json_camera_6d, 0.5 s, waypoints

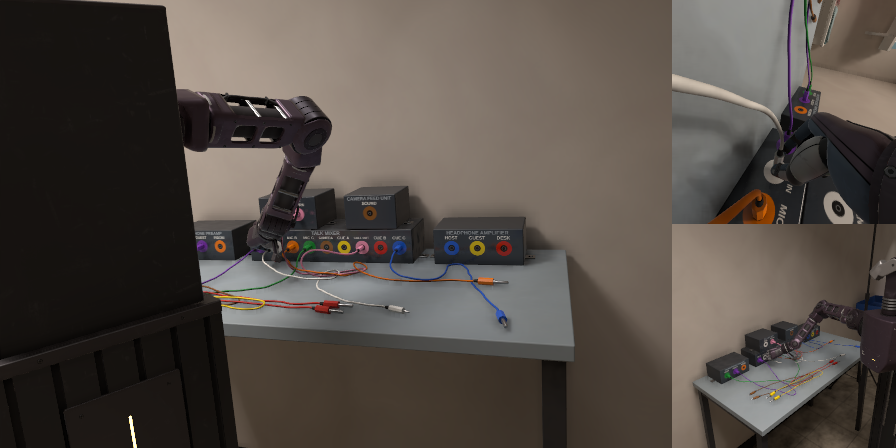R -167 62 1429, 34 34 88, -94 1 35, 1, tips 10 28 105, 13 48 106, 6 37 57, -8 34 51, -18 33 46. Base. Camera 363, -8 -98 -19
{"arm": {"position": [-0.167, 0.062, 1.429], "rotation": [-0.110, 0.941, -0.321, -0.935, 0.011, 0.353], "gripper": 0.001, "thumb": [0.010, 0.028, 0.105], "index": [0.013, 0.048, 0.106], "middle": [0.006, 0.037, 0.057], "ring": [-0.008, 0.034, 0.051], "little": [-0.018, 0.033, 0.046]}, "base": [0.000, 0.000, 0.000]}

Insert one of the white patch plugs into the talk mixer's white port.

{"arm": {"position": [-0.165, 0.061, 1.433], "rotation": [-0.104, 0.941, -0.321, -0.938, 0.014, 0.345], "gripper": 0.000, "thumb": [0.010, 0.038, 0.102], "index": [0.014, 0.041, 0.103], "middle": [0.006, 0.037, 0.056], "ring": [-0.008, 0.035, 0.049], "little": [-0.018, 0.034, 0.045]}, "base": [0.000, 0.000, 0.000]}
